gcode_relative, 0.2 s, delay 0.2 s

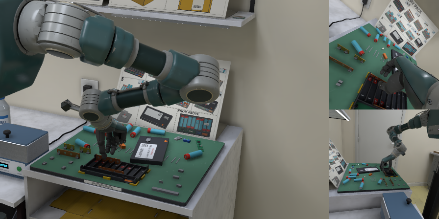R 384 -94 48, 4 2 -100, 100 -2 4, 19, tips 15 28 125, 24 63 126, 7 62 125, -10 40 66, -22 39 59. Base. Camera -780 -726 677, 88 34 -34, 37 -93 4

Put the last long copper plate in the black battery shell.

G91 G1 X-3.5 Y32.6 Z5.6 A0.1 B0.6 C0.5 S17.2
